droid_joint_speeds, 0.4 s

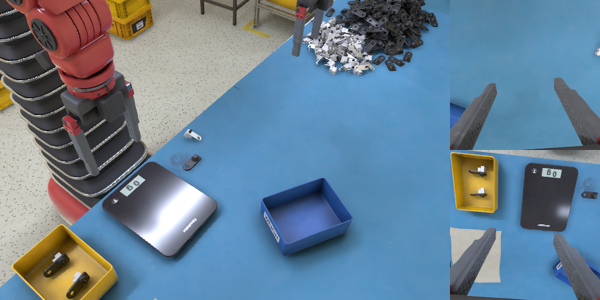R joints 65 36 -34 0 18 -33 3, 644 -305 285, 0 0 -100, 0 100 0, 80. L joints 36 30 -20 2 0 -33 4, 703 235 227, 0 0 -100, 0 100 0, 80. Torso joints 830. Camera 1042 -526 762, -40 52 -75, 80 61 -1

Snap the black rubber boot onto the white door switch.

[-0.02, -0.06, -0.05, 0.01, -0.14, 0.01, 0.45, 0.48, -0.03, 0.00, 0.02, 0.00, 0.01, 0.00, -0.01, 0.00, -0.001]
